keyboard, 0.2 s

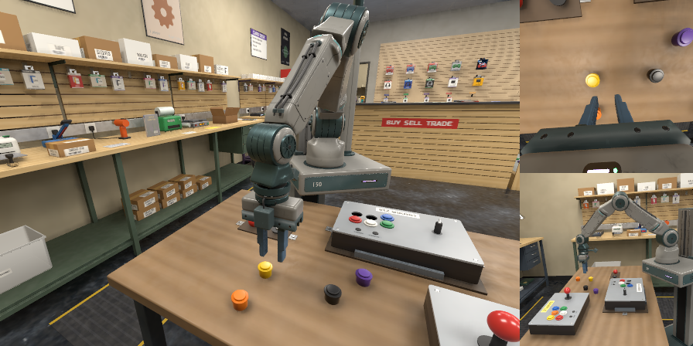R 19 301 403, 0 100 -1, 88 -1 -47, 30. Base. Camera 391, -1 31 95, 100 2 0

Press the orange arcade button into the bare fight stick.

> a32 f6 s23
